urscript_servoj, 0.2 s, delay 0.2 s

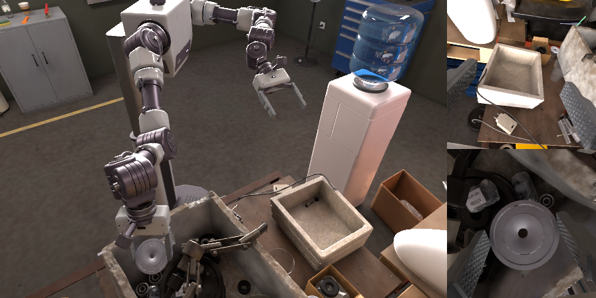R joints 34 47 70 68 -45 -116 -140, 292 -778 198, 5 -20 -98, -98 -22 0, 81. L joints 85 -1 -85 92 -33 -39 -75, 571 -283 336, 57 -71 -41, -78 -62 0, 104. Torso joints 933. Camera 564 -1108 868, -18 73 -66, 97 22 -2
servoj([0.5879, 0.8194, 1.2246, 1.1880, -0.7887, -2.0223, -2.4481]) # right
rq_move(56) # right
servoj([1.4918, -0.0159, -1.4775, 1.6074, -0.5841, -0.6849, -1.3098]) # left
rq_move(0) # left
set_torso([0.933])

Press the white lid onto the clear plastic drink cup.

servoj([0.5300, 0.6674, 1.2506, 1.5943, -0.8831, -1.9452, -2.4285]) # right
rq_move(90) # right
servoj([1.4921, -0.0170, -1.4771, 1.6064, -0.5845, -0.6846, -1.3095]) # left
